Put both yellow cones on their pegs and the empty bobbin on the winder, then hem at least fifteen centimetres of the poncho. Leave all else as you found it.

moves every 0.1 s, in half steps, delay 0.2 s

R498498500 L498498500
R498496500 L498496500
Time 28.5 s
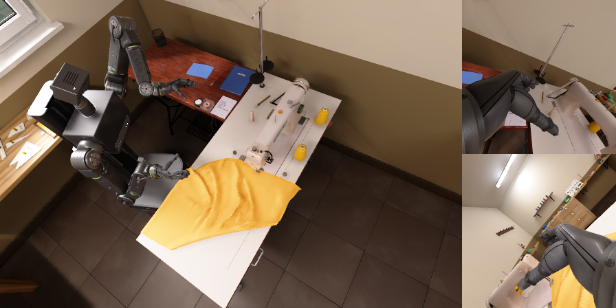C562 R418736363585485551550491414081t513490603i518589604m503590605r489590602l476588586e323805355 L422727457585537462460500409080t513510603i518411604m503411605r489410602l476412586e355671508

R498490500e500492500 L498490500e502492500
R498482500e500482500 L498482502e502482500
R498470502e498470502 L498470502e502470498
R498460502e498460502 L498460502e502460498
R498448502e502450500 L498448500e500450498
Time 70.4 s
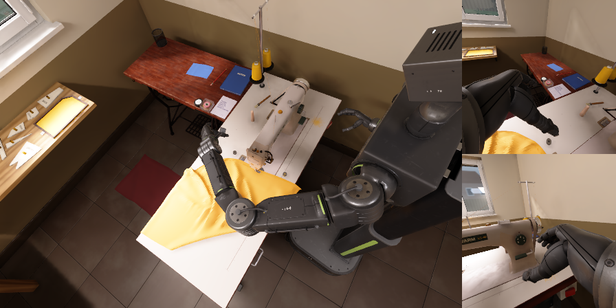C562 R598752411415553505483464592064t513501605i517578605m503577606r489578602l477579590e677704336 L458726394543572555577503436061t513511603i513411604m505463562r492466556l482468550e488682289

hold
hold
hold
hold
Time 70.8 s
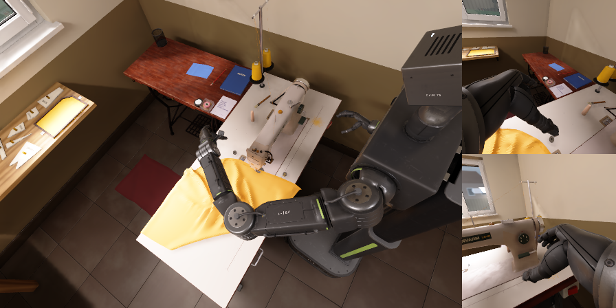C562 R598753411415553505483464592064t513501605i517578605m503577606r489578602l477579590e677704335 L458726394542572555577503437061t513511603i513411604m505463562r492466556l482468550e488682288

L501498496
hold
hold
hold
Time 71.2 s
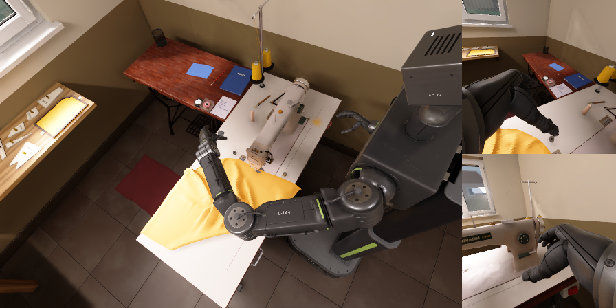C562 R598752410415553505483464592064t513501605i517578605m503577606r489578602l477579590e677704335 L457726393542572555577503437061t513511603i513411604m505463562r492466556l482468550e488682288

hold
hold
hold
hold
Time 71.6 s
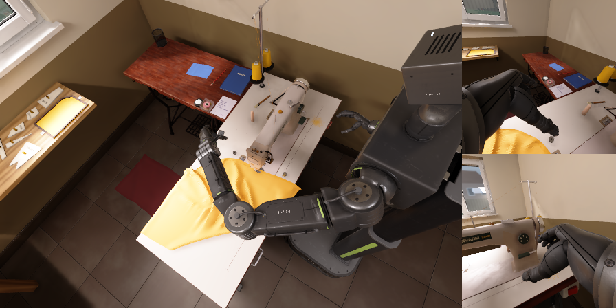C562 R598753411415553505483464592064t513501605i517578605m503577606r489578602l477579590e677704335 L457726393542572555577503437061t513511603i513411604m505463562r492466556l482468550e488682288

R502504500 L502504500
R502514500e500514500 L502512500e500514500
R502528500e500528500 L502526498e500528500
R502542500e500542500 L502540498e500542498
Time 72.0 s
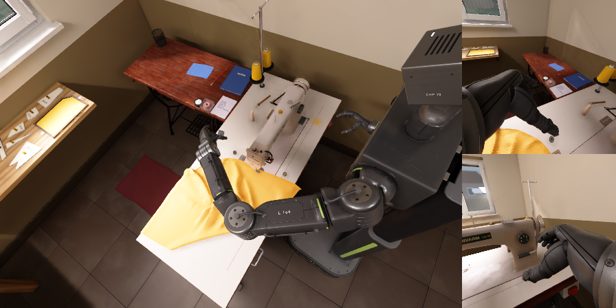C562 R598753411415553505483464592064t513501605i517578605m503577606r489578602l477579590e677704335 L457726394542572555577503437061t513511603i513411604m505463562r492466556l482468550e488683288

R502552498e498552500 L502552498e500552500
R502564498e496560499 L502562498e502560502
R502566498e496562499 L502564500e502562502
R502562500e498560500 L502560500e502560500
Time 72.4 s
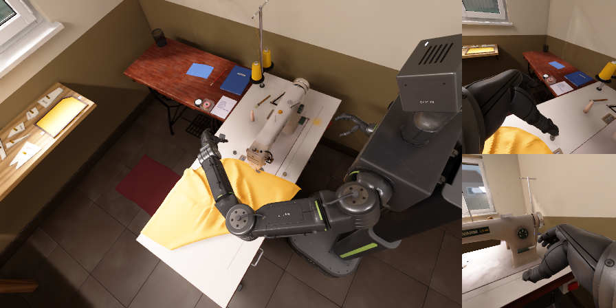C562 R598760411415553505483464592064t513501605i517578605m503577606r489578602l477579590e676710335 L457733393542572555577503437061t513511603i513411604m505463562r492466556l482468550e488688288

R502556500e500556500 L502556500e500558500
R502554500e500556500 L502554498e500556500
R502552498e502554500 L502552498e500554500
R502554498e502554500 L502552498e500554500
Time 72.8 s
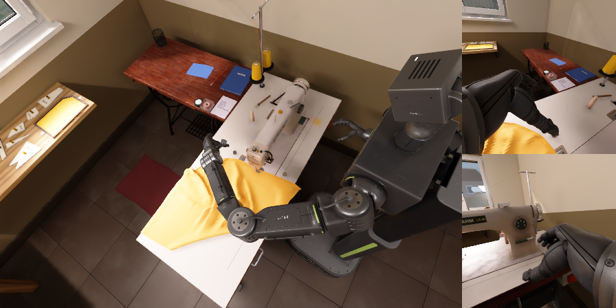C562 R598770411415553505483464592064t513501605i517578605m503577606r489578602l477579590e676720335 L457743394542572555577503437061t513511603i513411604m505463562r492466556l482468550e488698288

R502556498e500554500 L502554498e500556500
R502554500e500554500 L502552500e500554500
R502554500e500554500 L502552500e500554500
R502550500e502552500 L502550500e500552500
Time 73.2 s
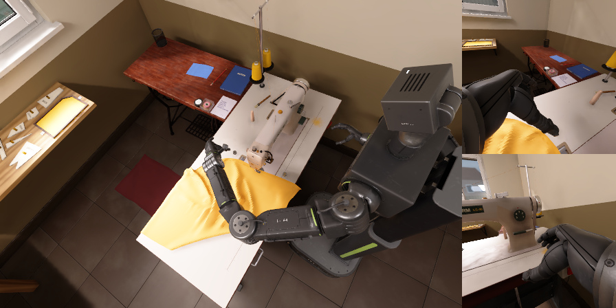C562 R598780411415553505483464592064t513501605i517578605m503577606r489578602l477579590e676731335 L457753393542572555577503437061t513511603i513411604m505463562r492466556l482468550e489709288

R502552498e502552500 L502550498e500552500
R502552498e502552500 L502550498e500552500
R502554498e500554500 L502552498e500554500
R502554500e500554500 L502552500e500554500
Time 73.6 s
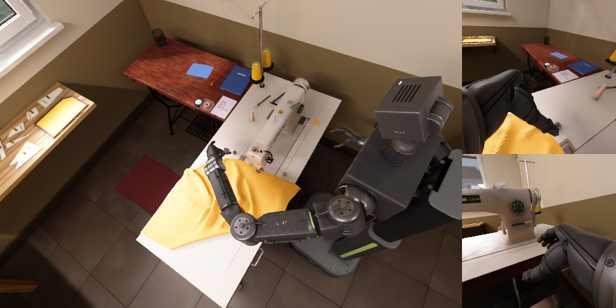C562 R598788411415553505483464592064t513501605i517578605m503577606r489578602l477579590e676737335 L457761393542572555577503437061t513511603i513411604m505463562r492466556l482468550e488716288

R502550500e500554500 L502550500e500554500
R502552500e500554500 L502550500e500554500
R502550498e502552500 L502548498e500552500
R502542498e506548499 L502542498e498548498
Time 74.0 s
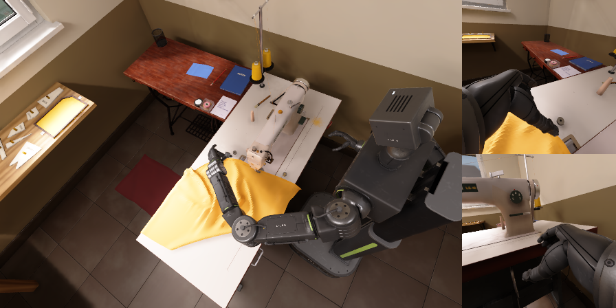C562 R598798411415553505483464592064t513501605i517578605m503577606r489578602l477579590e676748335 L457771393542572555577503437061t513511603i513411604m505463562r492466556l482468550e488727288

R502530498e506538499 L502530498e498536498
R502516500
R502508500
hold
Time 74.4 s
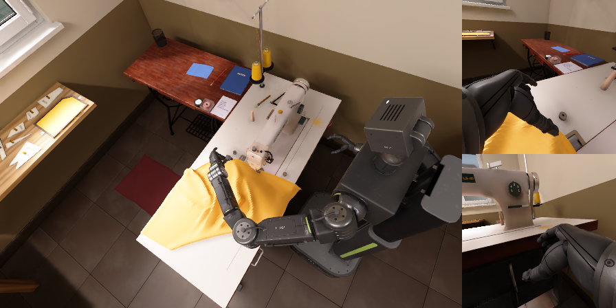C562 R598803411415553505483464592064t513501605i517578605m503577606r489578602l477579590e677754335 L457776393542572555577503437061t513511603i513411604m505463562r492466556l482468550e488732288

hold
hold
L502500500
hold
hold
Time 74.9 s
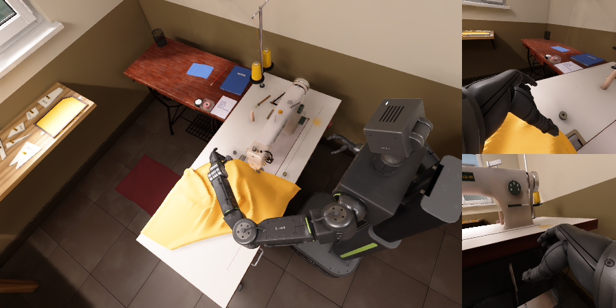C562 R598804411415553505483464592064t513501605i517578605m503577606r489578602l477579590e677755335 L457777393542572555577503437061t513511603i513411604m505463562r492466556l482468550e488733288

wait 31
L515508505497508504500t500492502i500508502
L528516514493518507500t500486502i500514502
L534526525490528508500t500484501i500517501
L532532533490534508500t500488500i500513500
L527534538491536506500t500491500i500511500
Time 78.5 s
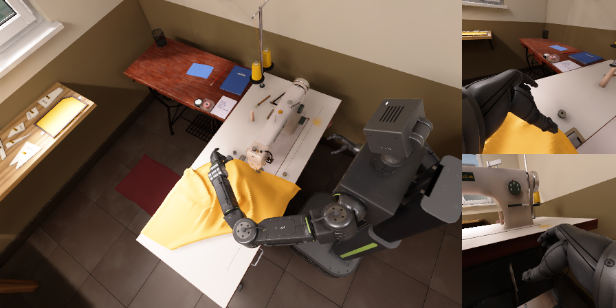C562 R598804411415553505483464592064t513501605i517578605m503577606r489578602l477579590e677755335 L460778394544574551574503432047t513502605i513421606m505463562r492466556l482468550e488735290

L527536538493534505500t500489500i500507500
L526536534495530503500t500494500
L525538530496524501500i500505500
L520534522498516502500t500498500
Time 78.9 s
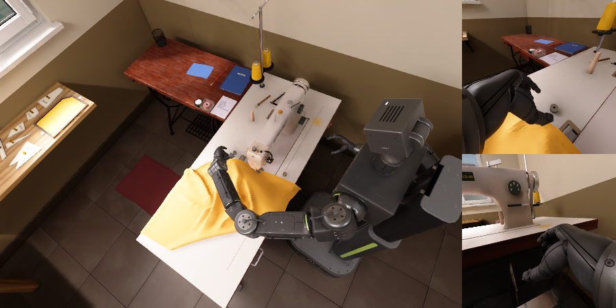C562 R598804411415553505483464592064t513501605i517578605m503577606r489578602l477579590e677755335 L464784399549578539561501421030t513491605i513433605m505463562r492466556l482468550e490738299

L516528513t500497500
L511516506t500499500
Lt500493499i500507499m500500499r500500499
Lt500498500i500501500m500500501r500501500
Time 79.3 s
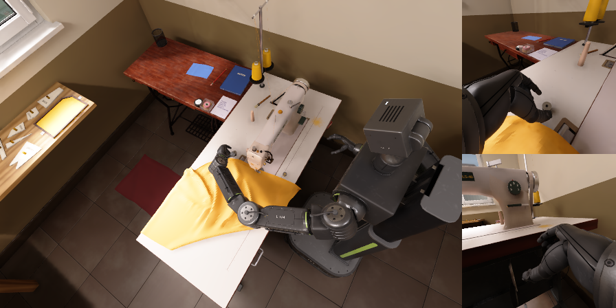C562 R598804411415553505483464592064t513501605i517578605m503577606r489578602l477579590e677755335 L467790403553579532552500414023t513486605i513438605m505463562r492466556l482468550e492741307

L502500500t500495499i500504499m501500500r500500499
Lt500501500i500497500m500500501r500500501
hold
L502504500
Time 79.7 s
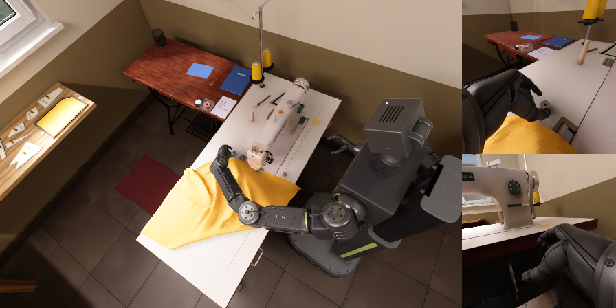C562 R598804411415553505483464592064t513501605i517578605m503577606r489578602l477579590e677755335 L468791404553579532552500414016t513481604i513441605m506464562r492467555l482468550e493742307

L505516503
L507524504
L508526502
L504518501
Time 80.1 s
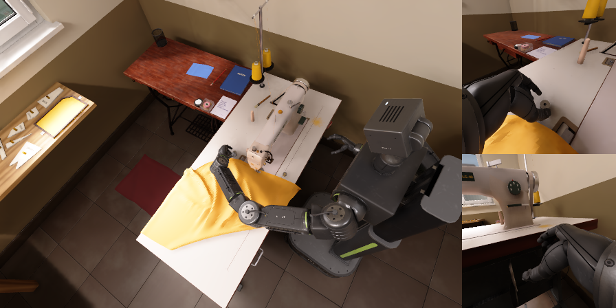C562 R598804411415553505483464592064t513501605i517578605m503577606r489578602l477579590e677755335 L468793404553579532551500414019t513483604i513439605m505464562r492466556l482468550e494743308

hold
L502502500
Lt499500500
Lt499495500i499504500
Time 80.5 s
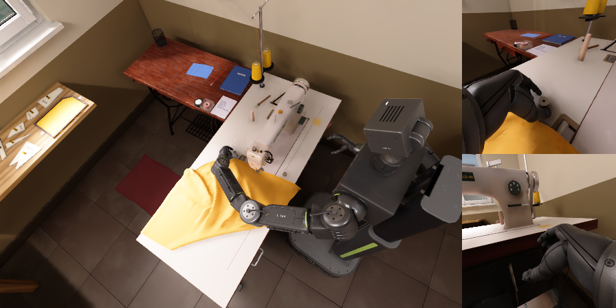C562 R598804411415553505483464592064t513501605i517578605m503577606r489578602l477579590e677755335 L468795404553579532552500414019t514483604i513439605m505464563r492466556l482468550e494744309

hold
hold
Lt499496500i500505500
L502502498t499496500
Lt499496500i500505500
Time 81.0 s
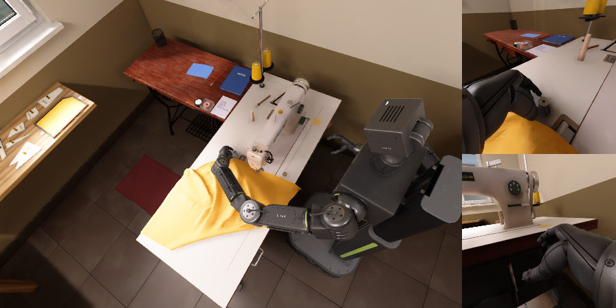C562 R598804411415553505483464592064t513501605i517578605m503577606r489578602l477579590e677755335 L468795405553579532552500414014t513479604i512440605m505464562r492466556l482468550e494744309

Lt499496500i500505500
Lt499496500i500506500
Lt499495500i500506500
Lt499499499i500503499
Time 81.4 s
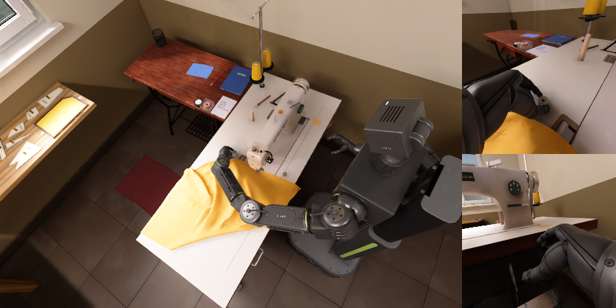C562 R598804411415553505483464592064t513501605i517578605m503577606r489578602l477579590e677755335 L468795405553579532552501414009t514475605i513444606m505464562r492466556l482468550e494744309

Lt500494498i501508498m500500499r500500499
Lt500490497i502512496m500500497r500500497l500500498
Lt500488497i502513496l501500498
Lm500500497
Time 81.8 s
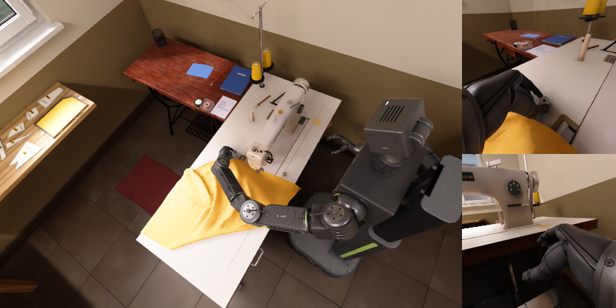C562 R598804411415553505483464592064t513501605i517578605m503577606r489578602l477579590e677755335 L468795405553579532552501414006t514474604i513446606m505463562r492466555l482468549e494744309

Lt499494498i500505498m500500497r500500498l501499498
Lt500496499i500503500r500500498
Li500503499m500500497r500500498l500500498
Lt500496499r500500498l500500498
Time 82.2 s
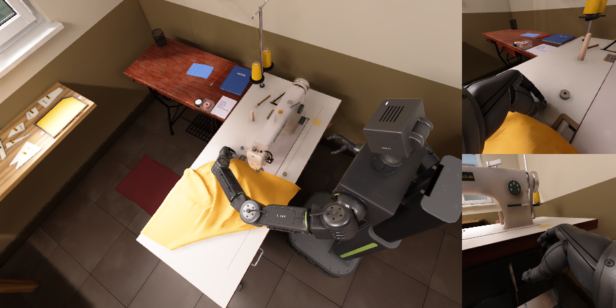C562 R598804411415553505483464592064t513501605i517578605m503577606r489578602l477579590e677755335 L469795404553579532552500414000t514465603i514456603m505463557r492466552l483467546e494744309

Lt498503502i499496502m500500505r500500504l500500504
Lt498501502i499498503
Lt499500502l500500504
Li500502501
L504494501500502500500t499512500i499491499
L505486503500506498500t499520499i499481499
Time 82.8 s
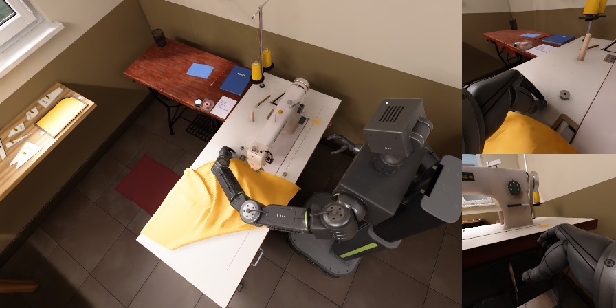C562 R598804411415553505483464592064t513501605i517578605m503577606r489578602l477579590e677755335 L468795404553579532552500414000t513465604i514454606m505463562r492466555l482467550e494744309

L513478507501510496500t499525498i499477498
L518472512503514495500t500513499i500489499
L527476518503518495500t500503500i500499500
L530482521503518495500t500497501
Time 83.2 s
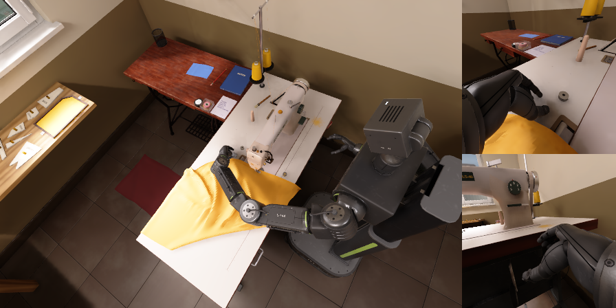C562 R598804411415553505483464592064t513501605i517578605m503577606r489578602l477579590e677755335 L469794405554578531549500413017t513481604i513439605m505463562r492466556l482467550e494744309

L532490521503518495500
L529496518503514495500
L525500515503512495500
L518502512
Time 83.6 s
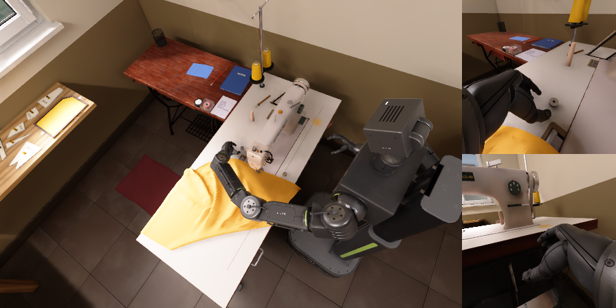C562 R598804411415553505483464592064t513501605i517578605m503577606r489578602l477579590e677755335 L474790408560576526540500408020t513484604i513438605m505463562r492466556l482467550e496743315

L513502507500504498500
L507502504
hold
hold
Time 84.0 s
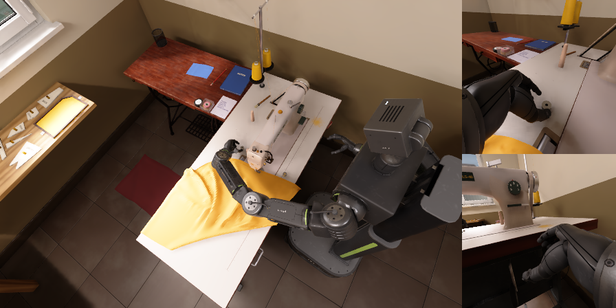C562 R598804411415553505483464592064t513501605i517578605m503577606r489578602l477579590e677755335 L477791410563574524536500407020t513483604i513438605m505463562r492466556l482467550e497744317

hold
L510510500
L518522502
L518526502
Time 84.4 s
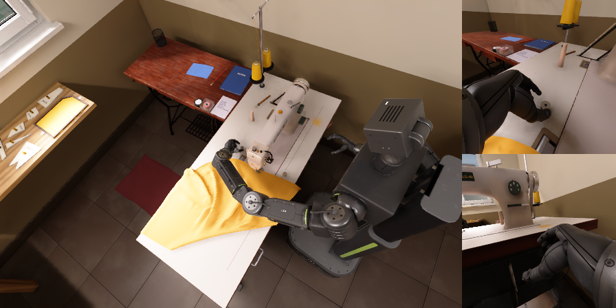C562 R598804411415553505483464592064t513501605i517578605m503577606r489578602l477579590e677755335 L477791411563574524536500407020t513483604i513438605m505463562r492466556l482467550e497744318

L510522500
hold
L502506498
hold
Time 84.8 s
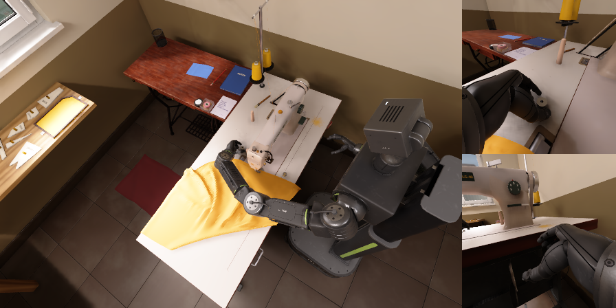C562 R598804411415553505483464592064t513501605i517578605m503577606r489578602l477579590e677755335 L479795411563574524536500407020t513483604i513438605m505463562r492466556l482467550e498746318

Lt499499500i500502500
Lt499496500i500504500
hold
Lt499496500i500505500
Lt499496500i500505500
Lt499496500
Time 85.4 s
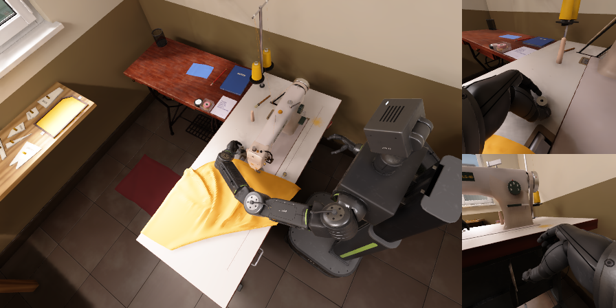C562 R598804411415553505483464592064t513501605i517578605m503577606r489578602l477579590e677755335 L479795411563574524536500407016t514481604i513441605m505463562r492466556l482467550e498746318

Lt499496500i500505500
Lt499495500i500505500
Li500506500
L500502498t499495500i500506500
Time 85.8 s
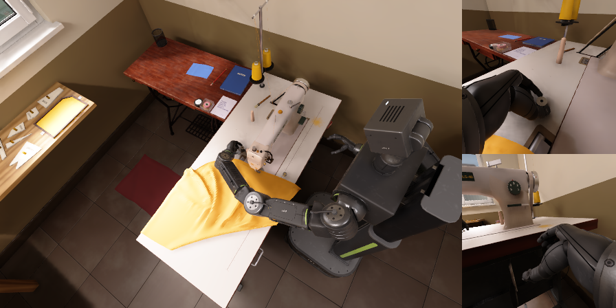C562 R598804411415553505483464592064t513501605i517578605m503577606r489578602l477579590e677755335 L480795411563574524536500407011t514478605i513445606m505463562r492466556l482467550e498746318

Lt499498499i500503499
Lt500494498i501507497m500500499r500500499l500500499
Lt500491497i501510496m500500497r500500497l500500498
Li501509497
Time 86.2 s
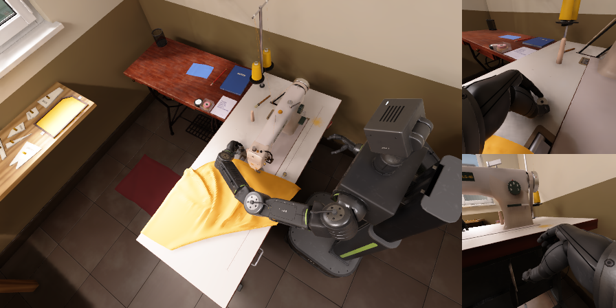C562 R598804411415553505483464592064t513501605i517578605m503577606r489578602l477579590e677755335 L479795411563574524536500407008t514476605i513447606m505463562r492466556l482467550e498746318

Lm500500497l501500498
Lm500500497r500500498l501500498
Lt499492498r500500498
hold
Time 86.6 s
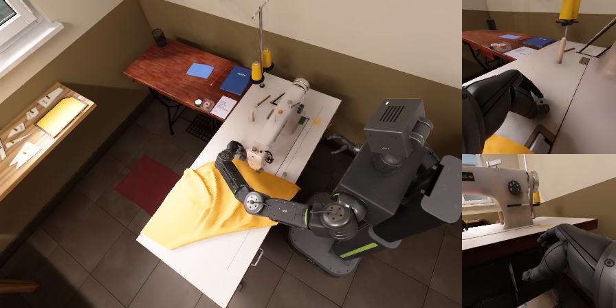C562 R598804411415553505483464592064t513501605i517578605m503577606r489578602l477579590e677755335 L479795411563574524536500407007t514475604i513448605m505463559r492467553l482467548e498746318

Lm500500497r500500498l500500498
L500490500
L498468500498496500500
L495436503496490497500t499493498i500506498m500499498r500499498l500499499
L494404507495484495500t500495499i500504499m500499500r500499499e466452466
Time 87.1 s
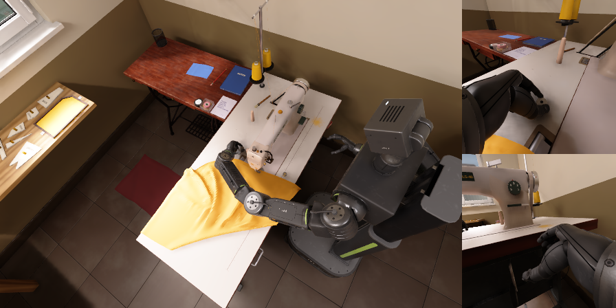C562 R598804411415553505483464592064t513501605i517578605m503577606r489578602l477579590e677755335 L479795411563574524536500407007t513475604i513448605m505463555r492467550l482467545e498746318

L496380511493480493500m500500501r499498500l500499500e461434470
L500368512491476492500t501495499m500501502l500500501
L507364514491476492500t501494499i501506499
L515362515491474494500t501493498i501507498
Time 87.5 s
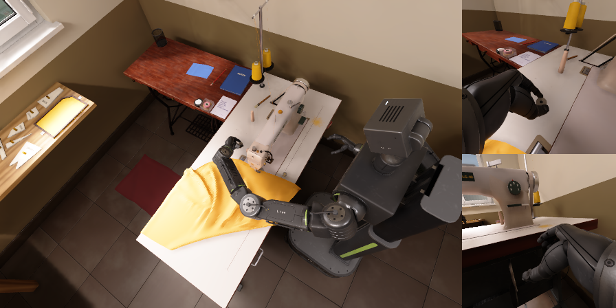C562 R598804411415553505483464592064t513501605i517578605m503577606r489578602l477579590e677755335 L478782412562573527543497410008t513475604i513447605m505462554r492466549l482466544e494740314

L527364518493476496500i501508498l500500499
L539368520492476498500t501492498i501509497m500499499r500500499
L555374521494478501500r500499498l500499499e487414502
L569382522495480503500m500499498l500499499e493414507
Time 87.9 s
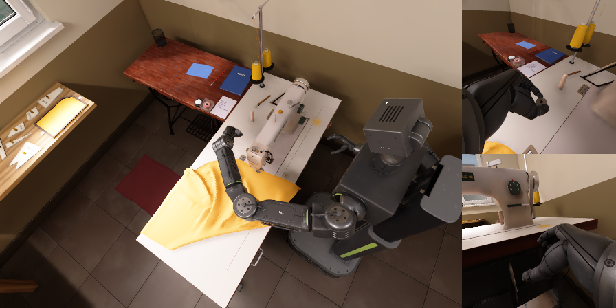C562 R598804411415553505483464592064t513501605i517578605m503577606r489578602l477579590e677755335 L480758415560573532556490418007t513475604i513448605m506463556r491465550l482466545e488724310

L585392524497480505500t501491498i501508498
L599406524499480506500
L611422525501478506500
L621438527503478507500
